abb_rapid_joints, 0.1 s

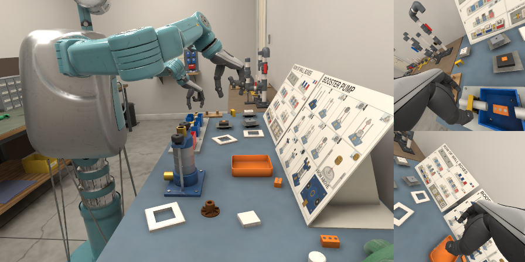R joints 97 62 -77 119 64 -80 58, 516 -263 234, 0 0 -100, 100 0 0, 33, tips 15 13 124, 15 80 125, 6 44 74. L joints 70 48 -72 120 38 -95 88, 494 219 91, -6 -4 -100, -92 -40 7, 35, tips 15 -13 124, 15 -81 125, 6 -43 74. Torso joints 276. Base. Camera 241 -1037 382, 19 93 -31, 97 -22 -7
T_ROB_R: MoveAbsJ [96.8,62.0,-76.8,119.5,63.6,-80.1,57.6], vmax, fine, tool0;
T_ROB_R: g_MoveTo 33.3;
T_ROB_R: Set_thumb [15.2,13.3,123.9];
T_ROB_R: Set_index [14.9,79.6,125.1];
T_ROB_R: Set_middle [6.2,43.5,73.8];
T_ROB_L: MoveAbsJ [70.0,47.8,-72.4,119.7,38.0,-94.8,88.5], vmax, fine, tool0;
T_ROB_L: g_MoveTo 34.5;
T_ROB_L: Set_thumb [15.2,-12.8,123.9];
T_ROB_L: Set_index [15.1,-81.3,125.2];
T_ROB_L: Set_middle [6.4,-43.3,74.4];
Set_torso [276.0];
Set_base [0.0,0.0,0.0];

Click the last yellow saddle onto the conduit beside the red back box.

T_ROB_R: Set_thumb [15.2,13.2,124.0];
T_ROB_R: Set_middle [6.2,43.6,73.9];
T_ROB_L: MoveAbsJ [69.9,44.7,-71.3,117.9,38.1,-101.5,95.4], vmax, fine, tool0;
T_ROB_L: Set_thumb [14.6,-13.2,123.9];
T_ROB_L: Set_index [15.1,-81.4,125.2];
T_ROB_L: Set_middle [6.4,-43.0,73.7];
Set_base [0.1,0.1,0.0];
